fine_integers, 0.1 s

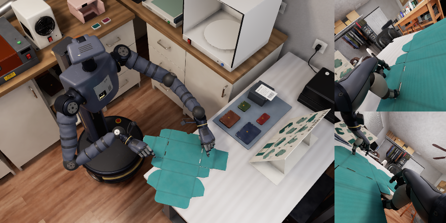R 525 -116 828, 67 0 -74, 74 0 67, 38, tips 15 9 124, 15 81 125, 6 44 75, -10 40 67, -22 39 60. L 765 85 833, 30 -23 -93, -74 56 -38, 44, tips 15 -7 124, 15 -87 125, 6 -44 75, -10 -40 66, -21 -39 60. Base. Camera 1077 -697 2418, -34 46 -82, 82 57 -1
52466,-11650,82810,17928,17924,6937,3786,1537,926,12445,1544,8050,12530,601,4374,7451,-983,4024,6650,-2157,3921,6010,76507,8537,83283,-13101,26166,-5099,4354,1470,-672,12432,1490,-8669,12543,604,-4382,7454,-962,-4040,6629,-2127,-3881,5974,0,0,0

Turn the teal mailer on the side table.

52543,-11658,82801,17927,17942,6929,3431,1465,1342,12445,1546,8064,12532,682,4373,7412,-984,4024,6653,-2138,3922,6020,76576,8503,83079,-13087,26145,-5138,4406,1570,-672,12432,1484,-8688,12541,605,-4385,7463,-964,-4041,6638,-2071,-3867,5921,4,0,0
